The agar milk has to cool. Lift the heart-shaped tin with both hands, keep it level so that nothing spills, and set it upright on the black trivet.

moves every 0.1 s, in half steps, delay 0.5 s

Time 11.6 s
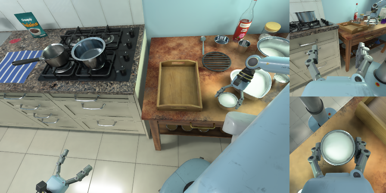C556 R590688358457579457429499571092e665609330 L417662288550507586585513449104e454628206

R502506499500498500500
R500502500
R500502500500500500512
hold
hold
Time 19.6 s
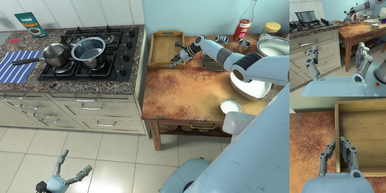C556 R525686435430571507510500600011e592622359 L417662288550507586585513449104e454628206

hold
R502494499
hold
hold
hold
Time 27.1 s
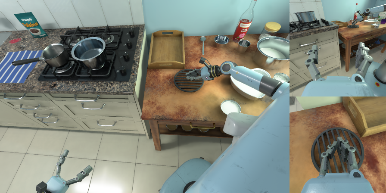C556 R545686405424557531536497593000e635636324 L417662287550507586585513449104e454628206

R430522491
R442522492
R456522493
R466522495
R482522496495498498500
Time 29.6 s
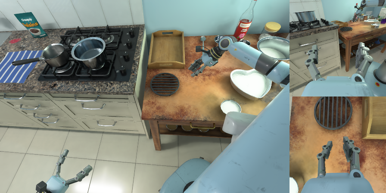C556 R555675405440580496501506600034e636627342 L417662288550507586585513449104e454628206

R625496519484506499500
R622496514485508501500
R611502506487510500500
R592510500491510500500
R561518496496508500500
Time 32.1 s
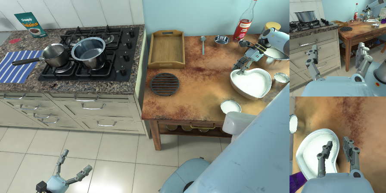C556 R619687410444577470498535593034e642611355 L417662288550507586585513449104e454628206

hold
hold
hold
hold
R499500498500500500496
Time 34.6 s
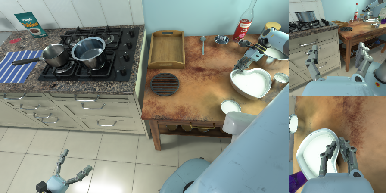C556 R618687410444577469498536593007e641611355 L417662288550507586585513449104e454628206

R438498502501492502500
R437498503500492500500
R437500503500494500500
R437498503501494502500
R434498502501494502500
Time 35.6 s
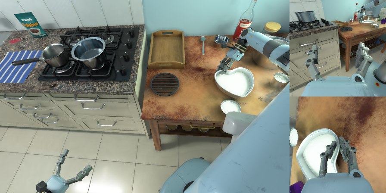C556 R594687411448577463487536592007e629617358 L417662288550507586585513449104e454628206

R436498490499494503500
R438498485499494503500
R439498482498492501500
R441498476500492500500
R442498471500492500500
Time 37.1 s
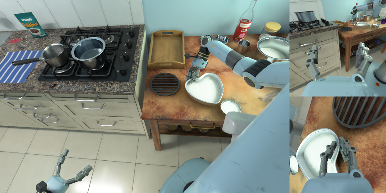C556 R548687397459577451464535586007e603628353 L417662288550507586585513449104e454628206

R456498453498492501500
R453498457500492500500
R449498461500494500500
R445498467498494501500
R440496479499494503500
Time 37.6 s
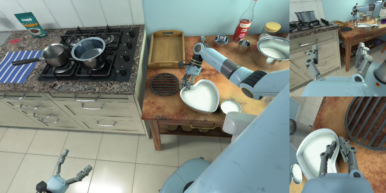C556 R538687383463577448457535583007e600635345 L417662288550507586585513449104e454628206

R439496486501494502500
R441498494501496502500
R446498496500498500500
R456498498500498500500
R465498498
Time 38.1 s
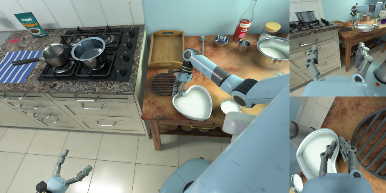C556 R526687373467577445451536580007e590637339 L417662288550507586585513449104e454628206

R477496498501500502500
R487496500
R494498501
hold
hold
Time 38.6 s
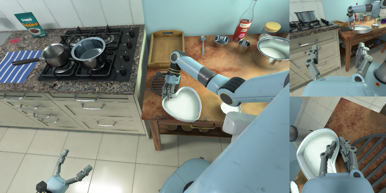C556 R511687371470577443447536577007e576634340 L417662288550507586585513449104e454628206

hold
hold
hold
hold
hold
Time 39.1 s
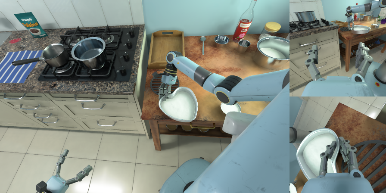C556 R508687371470577443447536577007e573632340 L417662288550507586585513449104e454628206

hold
hold
hold
hold
hold
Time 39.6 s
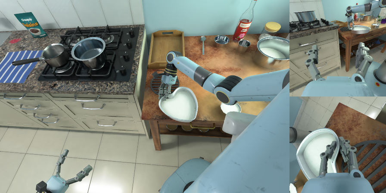C556 R508687371470577443447536577007e573632340 L417662288550507586585513449104e454628206

hold
hold
hold
R500500500500500500507 L489494514502492495500
R500500500500500500512 L477490530503482489500
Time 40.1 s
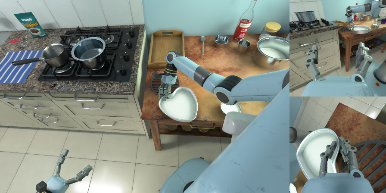C556 R508687371470577443447536577007e573632340 L417662288550507586585513449104e454628206

L466486547506472481500
R502498499501500502500 L459484559510466475500
L452482569511458469500
R501498502 L449480576513454464500
R502486508 L447478572513454460500
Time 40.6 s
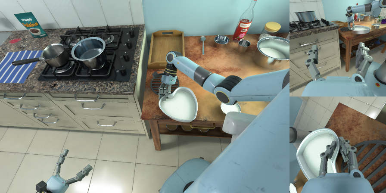C556 R508687371470577443447536577008e573632340 L416662289548506587587512451104e454628206

R503472514 L445478569512454458460
R503460519 L443480561512454458460
R502456521499502498515 L442480552513454455460
R506456520498508496500 L441482544512456453460
R509460518496516493500 L443484538512458453460
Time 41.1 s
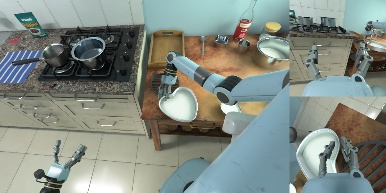C556 R508686371470577443447535577019e573632340 L405658305519490598598492481104e458632213

R514470511495524489500 L444486531512460453464
R516480505492530488500 L446490526511462452500
R517488503491532487500 L450498521509464448500
R518490500493534486500 L455502518509466448500
R517494498493534486500 L463508516508468446500
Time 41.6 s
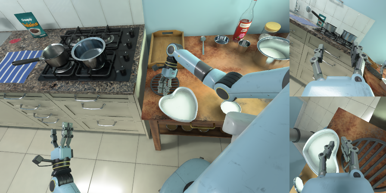C556 R508677375469577444449536578026e574630343 L390653321474481595588455515071e465637221

R519496497494534488500 L470514516507470444500
R519496497494534488500 L479516515507472444500
R522496495494534488500 L488520515507474443500
R522496495494534488500 L499524516506478441500
R522498495495534489500 L508528516506480441500
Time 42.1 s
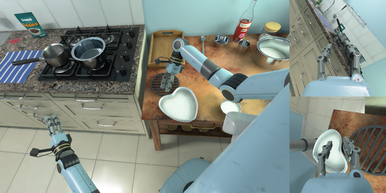C556 R512672377463577449475545586034e581633342 L376651328439493579552421532036e468639229

R524498494495534489500 L522530520506482441500
R526498493493534490500 L532530522503484440500
R528498493495534489500 L541530524501486441500
R529498492495534489500 L551528525500490439500
R529498492495534489500 L562528524499492437500
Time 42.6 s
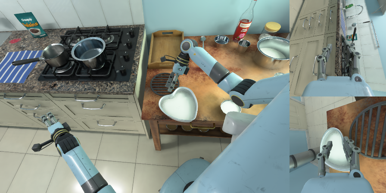C556 R518671376457579457508551586034e590638338 L371656332426523563499406533036e469637239

R532498493495534491500 L572524526499492437500
R536498491497534490500 L581522526498494438500
R537498488497534490500 L587516525496496439500
R538498487496534488500 L593512524493498438500
R540500486496534488500 L599510521492500437500
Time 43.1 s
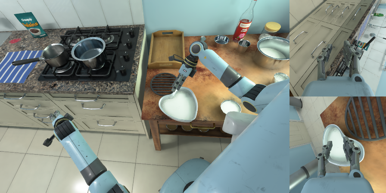C556 R525670375453582467539553575034e601641333 L380664338440559555446420527036e468634248

R542500485497534490500 L603506517492500437500
R543500483497534490500 L607504515490500437500
R545502479496534488500 L612502512489502438500
R545504479496534488500 L613500510487502439500
R547506478495534487500 L614500507487500439500
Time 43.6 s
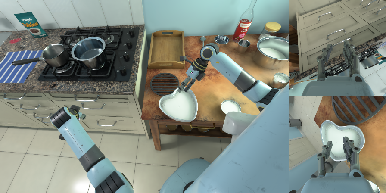C556 R534670372452585480565550557034e614642328 L401670344478583550411462524036e467630256

R546508476494532488500 L614500507484500438500
R542514476495530489500 L613502505482498439500
R533520481495526489500 L613504505482498439500
R520524485497520490500 L614512502481494440500
R508526489497512495500 L616516503479492441500
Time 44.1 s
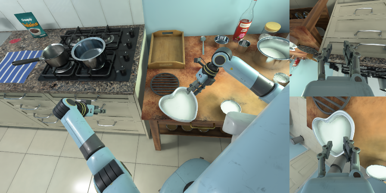C556 R545670368456589492584544531034e629640322 L430671348526587542405516525036e467626264

R502518495 L617524505478488444500
L618530507477486447500
L609536507476486454500
L594536508479486464500
L569530507486488478500
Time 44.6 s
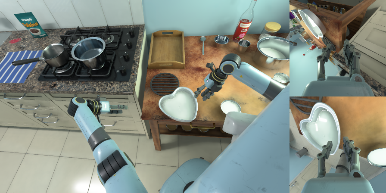C556 R554674362464593498593536507034e637638316 L460672350568567531427566516036e470623270

L547522505492492488500
L524514503
hold
L498502501500500500500
hold
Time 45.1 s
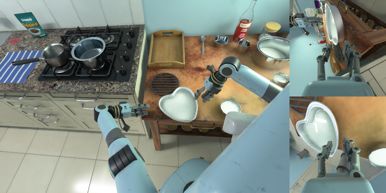C556 R555677362464593498593536505034e636639314 L488679351588538529462592494036e477624274

R502500499
R502502499 L502500499
R496512500 L511504503
R491524500 L522510507500498500500
R489532501 L528514510
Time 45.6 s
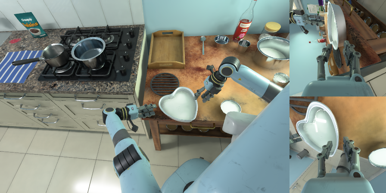C556 R555677362464593498593536505034e636639314 L495682352589534531468594489036e480625274

R489534501 L531516511500498500500
R487532502502502499500 L531514513
R489528501 L528512510
R493516499 L516506505
R499506498
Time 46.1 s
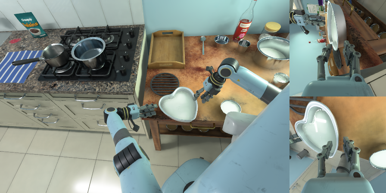C556 R554679362464593498593536505034e634640312 L497683353589534531468594489036e480625275

hold
R500500500500500500486 L500500500500498500484
hold
R500498500 L500500500500500500500
hold
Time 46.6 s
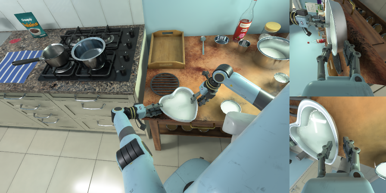C556 R551687362465594499593535504034e628643308 L504686356588534532468594489036e482623278

hold
hold
R500500500500500500493 L499498498500500500493
hold
hold
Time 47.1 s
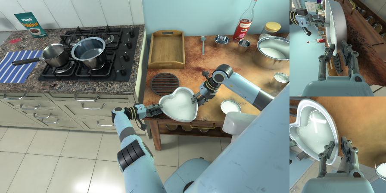C556 R551687362465594499593535504020e628643308 L504687356588534532468594488020e483623277

hold
hold
hold
R501498497500500500495 L500500500500500500496
hold
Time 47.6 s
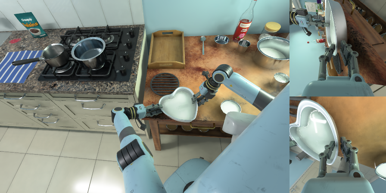C556 R551687362465594499593535504014e628643308 L504686356588534532468594488013e483623277

R500500500
hold
hold
hold
R502500499500500500493 L499504498498500501492
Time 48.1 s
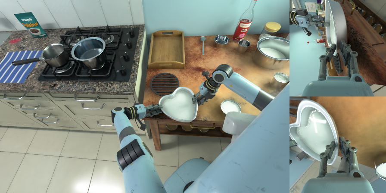C556 R551687362464593499593536504007e628643308 L504686356588534532468594488012e482623277

hold
hold
hold
R503500501
hold
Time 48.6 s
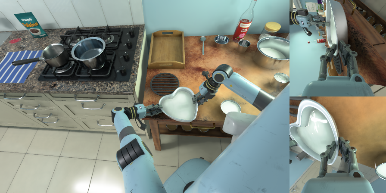C556 R551687362464593499593536504006e628643308 L504686356589534532468594489008e482623278

hold
hold
hold
hold
hold
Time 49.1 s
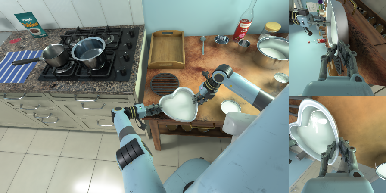C556 R551687362464593499593536505003e628643308 L504686356589533532469594489003e482623278

R503498501 L496502497
R503494501 L496496497
R503486501 L497488499
R503478501 L497480499501500502500
R503474501 L496476497
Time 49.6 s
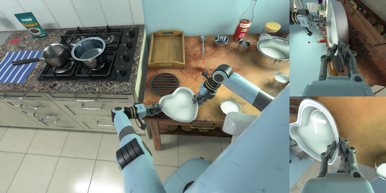C556 R551687362464593499593536505003e628643308 L504686356589533532469594489003e482623278

R503474501 L496476497
R501474502 L496476497
R500476500 L496480497
R502480499 L496484497
R502484499 L496488497
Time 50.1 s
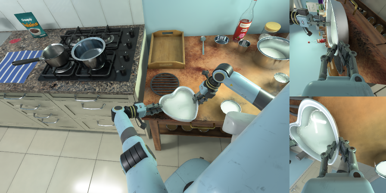C556 R551685362465594499593535505003e629643308 L504683356589534532468594488003e485626275

L496492497
R501494502
hold
hold
hold
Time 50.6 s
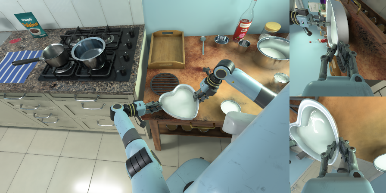C556 R551680362465594499593535505003e629642310 L504678356588534532469594488003e489630272

R500496504 L495498498
R497494508500500500500 L492498502501498502500
R493494517500496500500 L489498505501496502500
R488494524500494500500 L484498508499492503500
R482494534501490502500 L480496513499490503500
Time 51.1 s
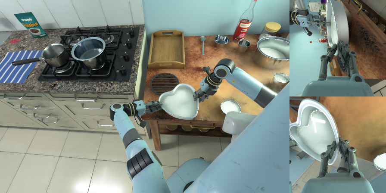C556 R551679362465594499593535505003e630642311 L504678356588534533469594488003e489630272

R477494543501488502500 L476496515501486502500
R473492552500484500500 L474496520501484502500
R468492557500482500500 L471498522501482502500
R464492561501482502500 L470498524501480502500
R462494562501482502500 L470498524499480503500
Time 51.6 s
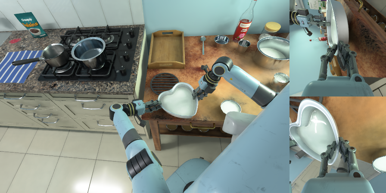C556 R549679365465594497593535508003e627642314 L503677357587534536469594487003e489630271

R463494564501480502500 L471498526499478503500
R461494565501480502500 L472498528501478502500
R462494562500482500500 L473498525500480500500
R462494558500482500500 L474498524500480500500
R466494556503484501500 L476500524501482502500
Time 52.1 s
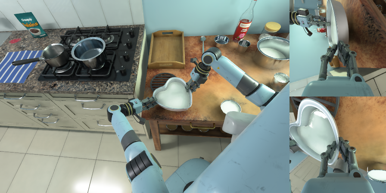C556 R542679379466594491591535523003e614642326 L497677363580534549471594482003e489631270

R468494552503484501500 L480500522499484503500
R474494545501486502500 L482498518499486503500
R475494540501488502500 L483500515499486503500
R480496531501492502500 L486502512501490502500
R484498526503494501500 L488504508501492502500
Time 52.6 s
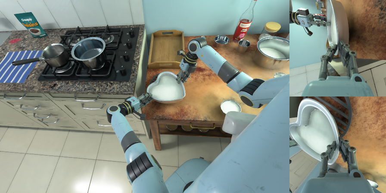C556 R531679394468594484585535540003e597637340 L491677371570533564476594477003e489632269

R488502520501494502500 L492506506499494503500
R494502514 L493508504498494501500
R496504509 L494510501
R498506505 L495512498
R499504503 L496510497
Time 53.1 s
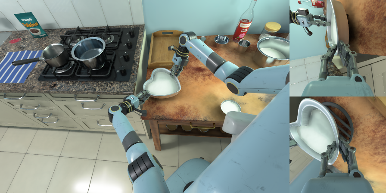C556 R524679405470593480579536550003e585630349 L487677376561534572479594474003e490632269

R501504502 L498510496
hold
R501502502500500500500 L496504497
hold
hold
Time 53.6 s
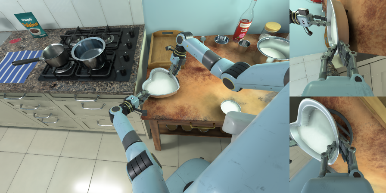C556 R522682408471593479577536553003e581627352 L486680378558534574479594473003e489631270

hold
hold
L496504497498500501510
L496504497498500501506
hold
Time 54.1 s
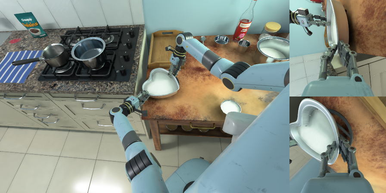C556 R522682408471594480577535554003e581626352 L486681377558533575480594474003e488630271

L501498502
hold
hold
L500500500501500502510
hold
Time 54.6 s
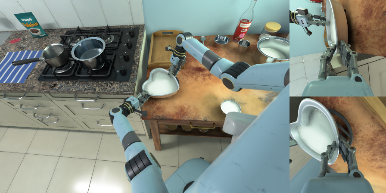C556 R522682408471594480577535554003e581626352 L485682377558534574480594473016e488630271

hold
hold
L502500499499500498512
hold
L500498500500500500500
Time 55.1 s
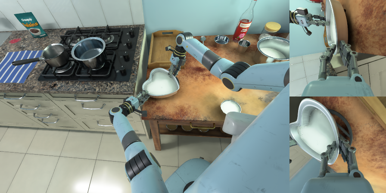C556 R522682408471594480577535554003e581626352 L485681377557534574479594473012e488630271

hold
hold
L495498491
L488492481
R503500501 L480488474
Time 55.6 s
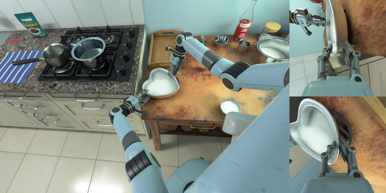C556 R522682408471594480577535554003e581626352 L486682377558534574479594473034e488631271

R504498503 L479486472
R507498505 L475486465
R511498508501502502500 L473482460
R514498511 L468478451
R518498513501502502500 L465474444
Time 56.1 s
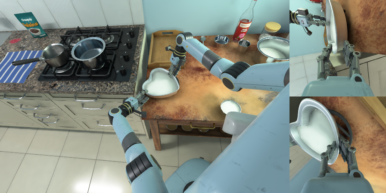C556 R522682408471594480577535554003e581626352 L484681375557534574479594473034e489632269

R522498516501502502500 L462472439
R522498516501504502500 L460472435500502500500
R522498516 L460474435
R522498516500502500500 L460476440
R519498515 L468480451
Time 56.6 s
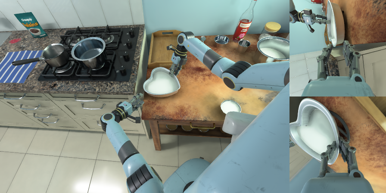C556 R524682410471594480577535553003e582626353 L477676366557534575479594473034e488637260

R518498513501502502500 L477484464
R514496511 L488490481
R511496508
R507496505
hold
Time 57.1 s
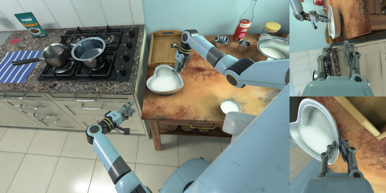C556 R530682414471594481579535551003e585625355 L466670350557535574479594472034e484642246

R503496501499502503500
hold
hold
R499496498500500500500
hold
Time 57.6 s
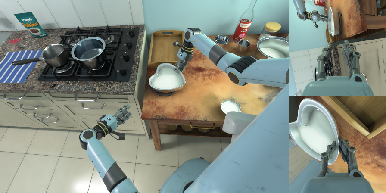C556 R533682416470594481579535550003e587624357 L463668345558534574479594473034e482642242

hold
hold
hold
hold
hold
